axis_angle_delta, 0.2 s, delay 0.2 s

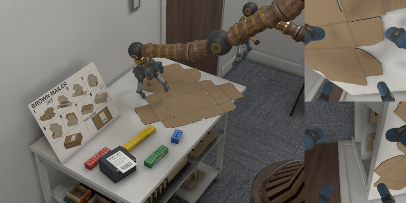R 663 -59 99, 19 22 -96, 52 80 29, 150, tips 0 -85 179, 85 0 179, 0 85 179, -85 0 179. L 770 427 78, 8 -42 -91, -18 89 -42, 149, tips 0 85 179, 84 0 179, 0 -84 179, -84 0 179. Base. Camera -700 1735 1445, 60 -53 -60, -67 -74 -1

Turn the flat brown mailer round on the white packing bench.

right position: 0.6 9.9 -0.6; rotation: 0.45 -0.25 -0.86 8.3; gripper: 15.0; thumb: 0.0 0.0 0.0; index: 0.0 0.0 0.0; middle: 0.0 0.0 0.0; ring: 0.0 0.0 0.0
left position: -0.1 0.0 -0.8; rotation: 0.94 0.04 0.33 0.1; gripper: 15.0; thumb: 0.0 0.1 0.1; index: 0.0 0.0 0.0; middle: 0.0 0.0 0.0; ring: 0.0 0.0 0.0
base: 0.0 0.0 0.0
